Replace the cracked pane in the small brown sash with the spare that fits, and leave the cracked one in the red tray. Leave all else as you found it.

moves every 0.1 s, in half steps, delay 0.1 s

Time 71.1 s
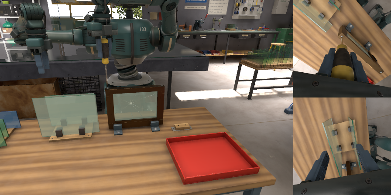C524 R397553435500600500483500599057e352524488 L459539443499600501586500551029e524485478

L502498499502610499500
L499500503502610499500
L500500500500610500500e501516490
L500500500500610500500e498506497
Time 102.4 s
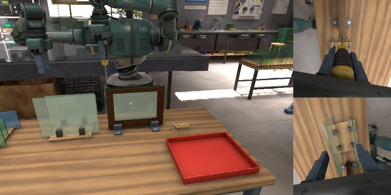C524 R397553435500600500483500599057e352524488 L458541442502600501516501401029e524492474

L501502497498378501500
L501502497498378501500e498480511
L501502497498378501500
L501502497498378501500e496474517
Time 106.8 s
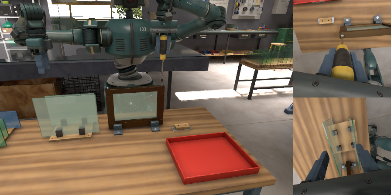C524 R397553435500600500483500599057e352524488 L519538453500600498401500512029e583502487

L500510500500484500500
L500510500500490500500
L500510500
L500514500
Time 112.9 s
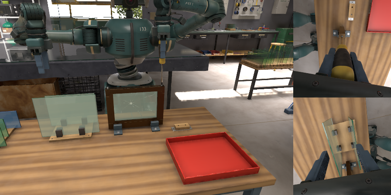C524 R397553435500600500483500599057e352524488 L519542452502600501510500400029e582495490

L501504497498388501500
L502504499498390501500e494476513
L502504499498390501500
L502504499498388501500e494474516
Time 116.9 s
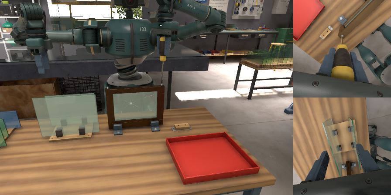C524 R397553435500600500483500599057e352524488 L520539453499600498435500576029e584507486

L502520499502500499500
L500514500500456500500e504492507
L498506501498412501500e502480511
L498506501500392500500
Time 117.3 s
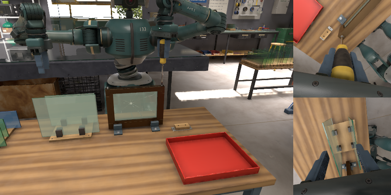C524 R397553435500600500483500599057e352524488 L520541453499600498425500566029e584506487

L497506499500386500500
L499506498500386500500e498478508
L499506498498386501500
L499506498498386501500
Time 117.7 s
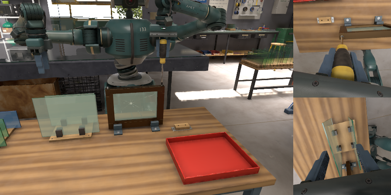C524 R397553435500600500483500599057e352524488 L519541453500600498400500501029e584503487

L499506498500386500500e495476508
L498506497500386500500
L499506498499386498500
L501506497497386499500e494478509
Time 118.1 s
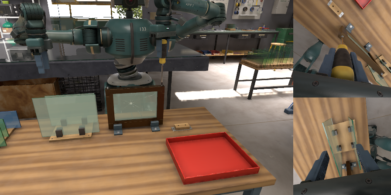C524 R397553435500600500483500599057e352524488 L519541453502600499439500421029e582497489

L501506497498386501500
L502506496498386501500e493474512
L500506496500386500500
L501504497499386498500
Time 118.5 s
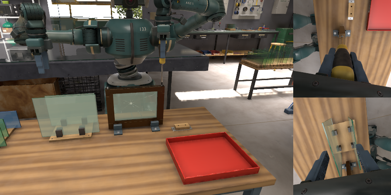C524 R397553435500600500483500599057e352523488 L519541452501600501516501401029e581492492

L501504497497386499500e493474514
L503504498498386501500
L503504498498386501500e492474517
L503504498497386499500
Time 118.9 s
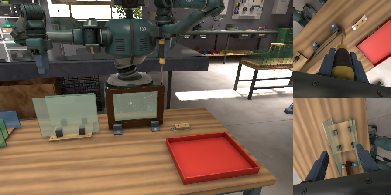C524 R397553435500600500483500599057e352524488 L519542452500600502583501444029e580487495

L503504498499386498500e490472518
L503504498499386498500
L503504498497386499500e489470519
L503504498497386499500
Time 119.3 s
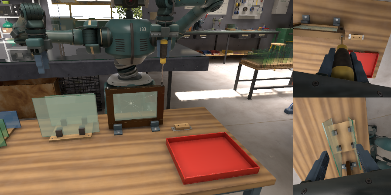C524 R397553435500600500483500599057e352524488 L519542452499600503597501523029e578481498

L503502498497394499500e485470521
L502494499499432498500
L502486499499480498500
L502482499499542498500
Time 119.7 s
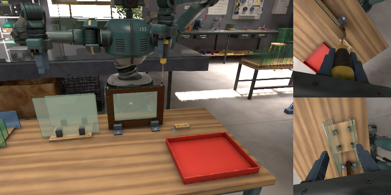C524 R397553435500600500483500599057e352524488 L520541452498600502568500574029e576477501

L499486498499594498500e512520485
L497494499500616500500e510526479
L497498499502620499500
L497500499502620499500e510528479
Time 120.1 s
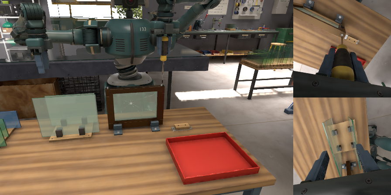C524 R397553435500600500483500599057e352524488 L520539452499600501599500516029e578482498

L497500499502620499500
L498500501502620499500e508526483
L498500501502620499500
L497500502502622499500e506524487
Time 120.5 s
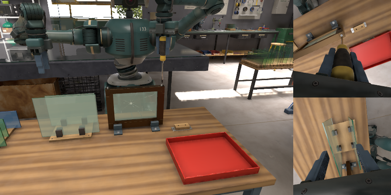C524 R397553435500600500483500599057e352524488 L519539452501600502582500443029e580487494

L499500503502622499500
L499500503502622499500e507524488
L499500503503620501500
L499500503502620499500e507524488
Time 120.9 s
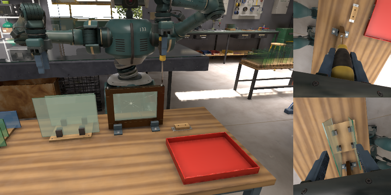C524 R397553435500600500483500599057e352524488 L519538452502600500496500400029e581494491

L501500502500622500500
L501500502500622500500e506524491
L501502502502620499500
L501500502502622499500e503522491
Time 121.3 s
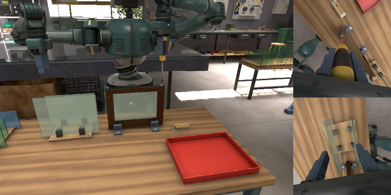C524 R397553435500600500483500599057e352524488 L519538453501600498420500439029e583499488

L500500500502622499500
L501500502501620502500e504508500
L501500502501622502500e505502504
L502498499500622500500
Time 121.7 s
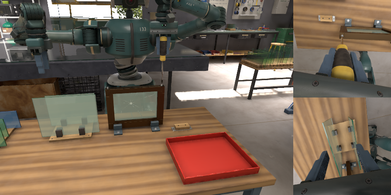C524 R397553435500600500483500599057e352524488 L520539453500600498403500523029e584502488

L502500499502614499500e502520492
L502500499502572499500
L500500500500528500500
hold
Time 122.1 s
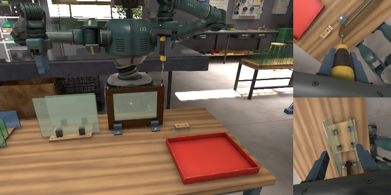C524 R397553435500600500483500599057e352524488 L520539453499600499436500577029e584505487

L500500500
L500502500
L500514500500498500500
L500524500500488500500
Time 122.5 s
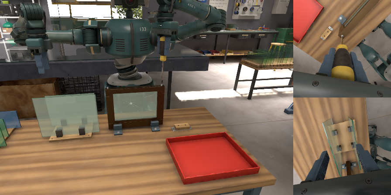C524 R397553435500600500483500599057e352524488 L520540453499600499437500578029e584505486

L500520500500448500500
L500508500497406499500e500484507
L497506499499384498500e500474512
L499506498500378500500
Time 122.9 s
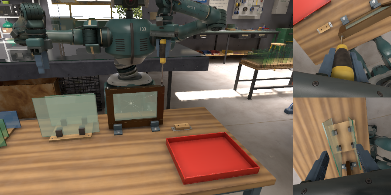C524 R397553435500600500483500599057e352524488 L520541453499600498409500542029e584505487

L499506498500378500500e495476508
L499506498498378501500
L499506498497378499500e494474509
L499506498500376500500
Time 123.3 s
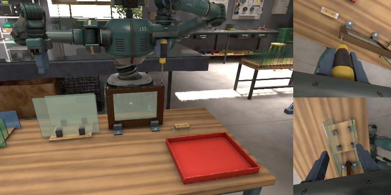C524 R397553435500600500483500599057e352523488 L519541453501600498410500457029e584499489

L500506496500376500500e492474510
L500506496500378500500
L501506497498378501500e492474513
L501504497497378499500
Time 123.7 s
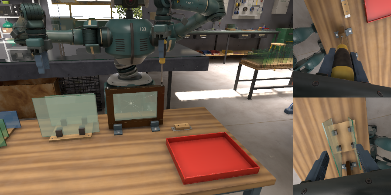C524 R397553435500600500483500599057e352524488 L519541453501600500488500401029e581492492

L501504497498378501500e492474513
L502504496498378501500
L502504496498378501500e491472515
L502504496498378501500
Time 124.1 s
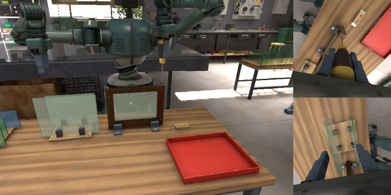C524 R397553435500600500483500599057e352524488 L519541452500600502569501427029e580487495

L501504497497378499500e489470517
L503504498497378499500
L503504498498378501500e487468520
L503504498498376501500
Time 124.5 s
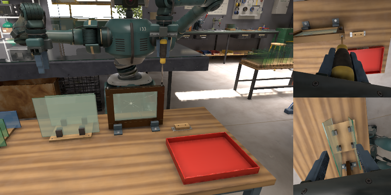C524 R397553435500600500483500599057e352523488 L519541452499600502600501496029e578483497

L502504499497376499500e480466525
L502502499497386499500
L502494499497428499500
L501486497497480499500
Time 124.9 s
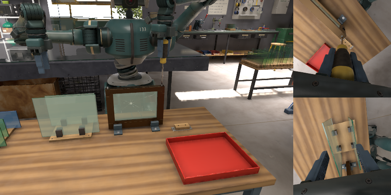C524 R397553435500600500483500599057e352524488 L520541453498600501568500573029e575476502

L501482497499544498500e502502496
L499486498502592499500e510516486
L497494499502616499500e515528479
L497498499502620499500
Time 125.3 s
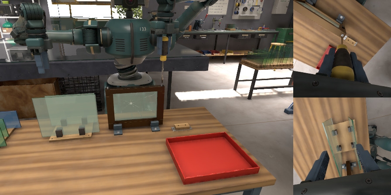C524 R397553435500600500483500599057e352524488 L520539452499600501592501538029e576477501

L498500501502620499500e512530478
L498500501502620499500
L498500501502620499500e510526482
L498500501502620499500
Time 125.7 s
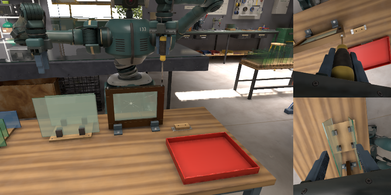C524 R397553435500600500483500599057e352524488 L519538452501600502582500443029e579485496

L498500501500622500500e507524486
L498500501500622500500
L499500503502620499500
L499500503502620499500e506524487
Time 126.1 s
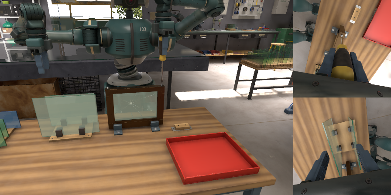C524 R397553435500600500483500599057e352524488 L519538452502600500508500400029e581491492

L499500503502622499500
L499500503500622500500e508524490
L501502502500620500500
L501500502502620499500e506524491
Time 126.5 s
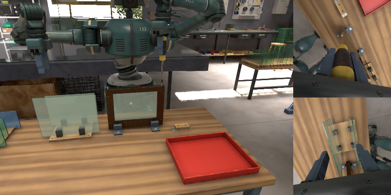C524 R397553435500600500483500599057e352524488 L519538453501600499436500423029e582495490

L501500502502622499500
L500500500502622499500e505524490
L502500499500620500500
L503500501500620500500e505522492
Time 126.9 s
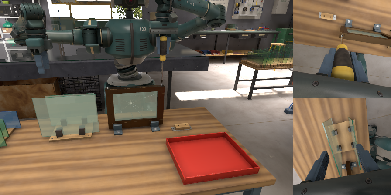C524 R397553435500600500483500599057e352523488 L519538453500600498401500512029e583502487

L501500502502622499500
L502500499502614499500e500518493
L499500498501572502500
L500500500
